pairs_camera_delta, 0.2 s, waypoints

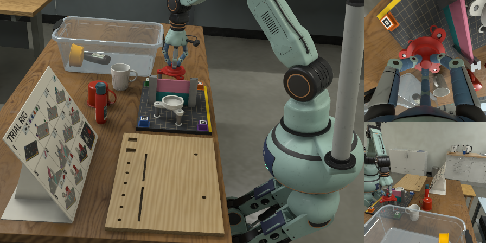R -32 -234 1751, -9 85 52, -86 20 -47, 20, tips 0 -16 147, 17 10 146, -15 9 147. Base. Camera 862, 8 -85 -52

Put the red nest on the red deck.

position x=+0 y=+2 z=+1 rotation rx=-0.1 ry=+0.0 rz=-0.1 grip=+9 thumb thumb_x=+0 thumb_y=-8 thumb_z=+0 index index_x=+7 index_y=+3 index_z=+0 middle middle_x=-6 middle_y=+4 middle_z=+0 | base forward=+0 left=+0 turn_left=+0.0
